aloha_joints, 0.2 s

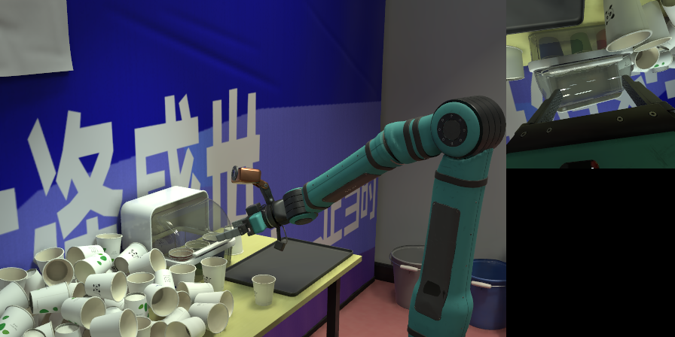R joints 24 -11 136 105 28 -120, 636 -144 865, 91 9 -41, -10 100 0, 110. Camera -174 1451 1462, 41 -88 -23, -91 -42 0
[0.414, -0.197, 2.374, 1.837, 0.483, -2.088, 1.00]

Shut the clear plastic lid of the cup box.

[0.414, -0.268, 2.332, 1.333, 0.442, -1.592, 1.00]
